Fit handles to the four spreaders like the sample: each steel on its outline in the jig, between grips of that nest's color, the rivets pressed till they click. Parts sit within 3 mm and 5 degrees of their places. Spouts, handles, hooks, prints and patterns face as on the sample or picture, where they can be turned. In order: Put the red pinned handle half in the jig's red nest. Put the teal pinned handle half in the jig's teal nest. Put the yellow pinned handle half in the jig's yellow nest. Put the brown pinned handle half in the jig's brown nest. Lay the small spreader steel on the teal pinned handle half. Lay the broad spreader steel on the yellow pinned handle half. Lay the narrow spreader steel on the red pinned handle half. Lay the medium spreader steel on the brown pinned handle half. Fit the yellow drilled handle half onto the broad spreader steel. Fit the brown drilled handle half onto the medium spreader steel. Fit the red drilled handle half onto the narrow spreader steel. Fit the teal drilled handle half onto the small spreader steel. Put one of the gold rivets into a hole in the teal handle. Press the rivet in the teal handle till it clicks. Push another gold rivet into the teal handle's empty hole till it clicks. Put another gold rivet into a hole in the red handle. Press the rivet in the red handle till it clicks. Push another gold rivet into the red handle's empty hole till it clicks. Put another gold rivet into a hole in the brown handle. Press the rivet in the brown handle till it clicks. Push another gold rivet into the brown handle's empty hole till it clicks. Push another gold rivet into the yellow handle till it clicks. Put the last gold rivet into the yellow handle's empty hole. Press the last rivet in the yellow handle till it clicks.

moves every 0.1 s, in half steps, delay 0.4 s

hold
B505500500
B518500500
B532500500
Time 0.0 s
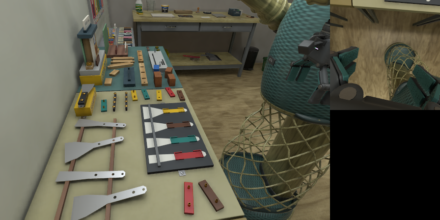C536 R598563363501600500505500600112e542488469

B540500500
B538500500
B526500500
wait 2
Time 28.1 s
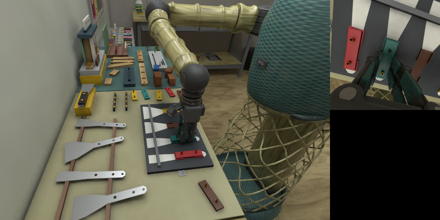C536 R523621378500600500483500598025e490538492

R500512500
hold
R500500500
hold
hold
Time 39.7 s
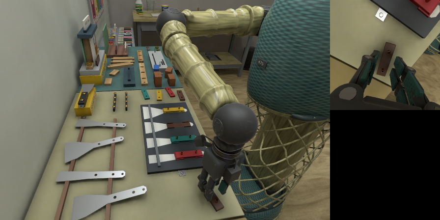C536 R537619324500600501591500543036e505539438

R501530498e501522496
R501524498e501520498
R502512501
R502502501499502502484
R500500500
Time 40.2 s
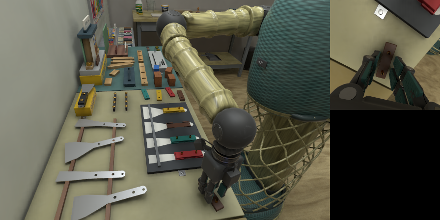C536 R537624324500600500590500543033e505542438

R500500500500500500500
hold
R500496500
R500482500500500500490
R500466503
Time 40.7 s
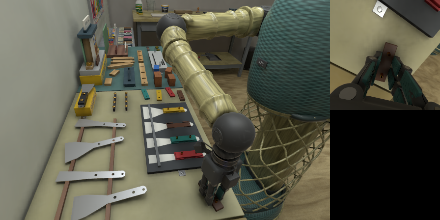C536 R537625324499600500591501542025e505543438

R497456520500496500500
R489454542500488500500
R480466576501470498500
R473482604501450498500
R470494617501436498500e458494615
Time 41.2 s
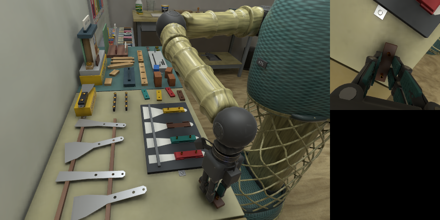C536 R537621325500600500591500542025e505541438

R470498620501432498500e465500613
R470500620503432500500e471496615
R469500621503430500500e477496618
R469502621503430500500
R470502620503432500500
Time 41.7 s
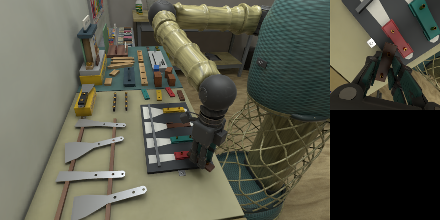C536 R530614352500600499561501579025e494535466

R474502612503438500500
R474506602503446500500e500504608
R479514583501462498500
R484520561501478498500
R490522535
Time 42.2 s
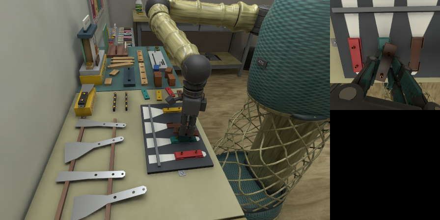C536 R522614385499600499502501600025e490533499

R496520515503498500500
R500512503
R500504500
hold
hold
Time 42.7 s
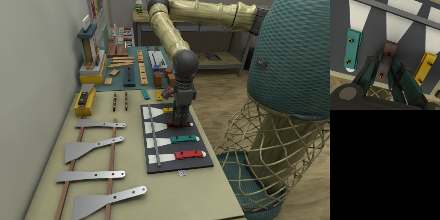C536 R518619399500600499483501599025e491535514

hold
R500506500
R500510500
R500510500
R500510500
R500512500
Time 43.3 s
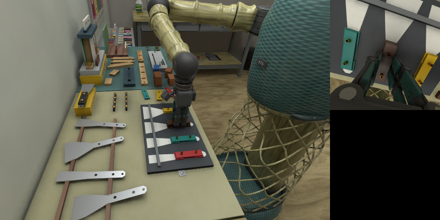C536 R518620399500600500483500599025e491536514

R500512500
R500500500
hold
hold
hold
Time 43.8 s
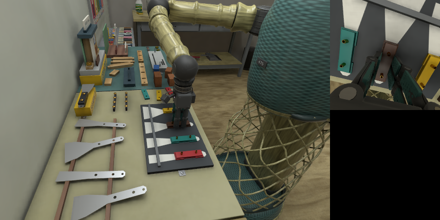C536 R518623399500600500483500599025e491537514

hold
hold
R500500500500500500510
R500500500500500500507
hold
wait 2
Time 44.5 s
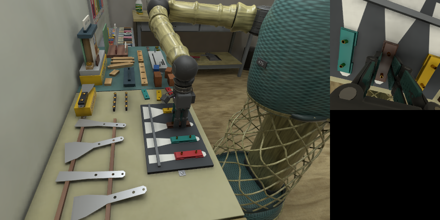C536 R518622399500600500483500599025e491537514

R500488500
R500474500
R478466498
R444468496500502500503
R408476496500506500503e503492513
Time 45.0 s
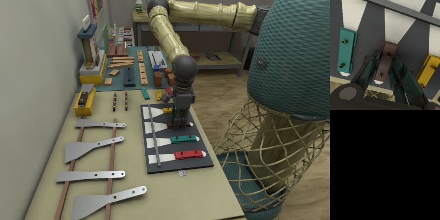C536 R518622399500600500483500599032e491537514

R383488496500510500503e501504511
R370498496500512500500e500504503
R366500495499514502500e499502494
R367500493499514502500e497510487
R366498495500512503500e496510479
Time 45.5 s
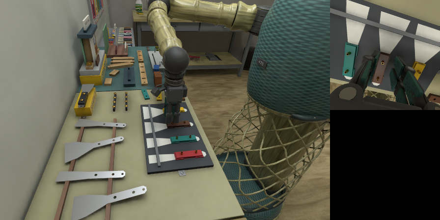C536 R506615399500600500485500599035e492533516

R370500496500512503500e497508475
R379502495500512503500e497512469
R393502493500510503500
R413508494500506503500
R443518498
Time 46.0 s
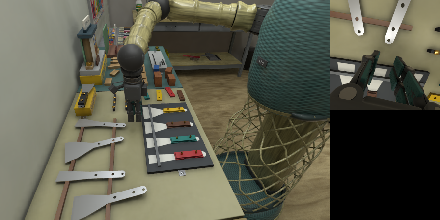C536 R470615397501600500497500600035e491535514

R470520499
R488516498
R497506497499500502500
hold
hold
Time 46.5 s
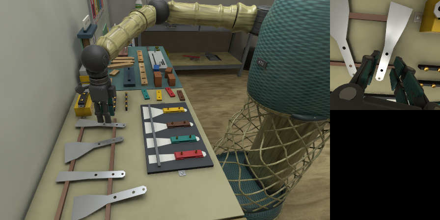C536 R444617396501600500504499600035e490538506

R503500500
hold
R501502498500500500497
R500514500
R500528503500498500500
